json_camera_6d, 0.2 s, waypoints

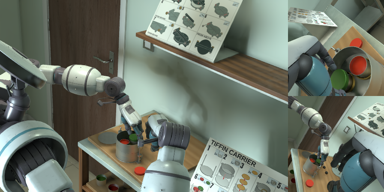R 33 163 1523, -12 60 79, -10 -80 59, 33, tips 22 31 153, 34 84 154, 9 85 154. L -44 186 2007, 15 79 59, -64 -38 67, 33, tips 21 -21 153, 22 -94 154, 9 -55 83. Base. Camera 2075, 7 -88 -47
{"right": {"position": [0.033, 0.163, 1.523], "rotation": [-0.988, 0.005, -0.154, -0.096, -0.801, 0.591], "gripper": 0.033, "thumb": [0.022, 0.031, 0.153], "index": [0.034, 0.084, 0.154], "middle": [0.009, 0.085, 0.154]}, "left": {"position": [-0.044, 0.186, 2.007], "rotation": [-0.753, 0.479, -0.451, -0.641, -0.379, 0.668], "gripper": 0.033, "thumb": [0.021, -0.021, 0.153], "index": [0.022, -0.094, 0.154], "middle": [0.009, -0.055, 0.083]}, "base": [0.000, 0.000, 0.000]}

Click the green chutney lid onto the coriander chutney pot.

{"right": {"position": [0.033, 0.163, 1.523], "rotation": [-0.988, 0.005, -0.154, -0.096, -0.801, 0.591], "gripper": 0.033, "thumb": [0.022, 0.031, 0.153], "index": [0.034, 0.084, 0.154], "middle": [0.009, 0.085, 0.154]}, "left": {"position": [-0.044, 0.186, 2.008], "rotation": [-0.753, 0.479, -0.451, -0.640, -0.379, 0.668], "gripper": 0.040, "thumb": [0.020, -0.015, 0.153], "index": [0.022, -0.095, 0.154], "middle": [0.009, -0.055, 0.083]}, "base": [0.000, 0.000, 0.000]}
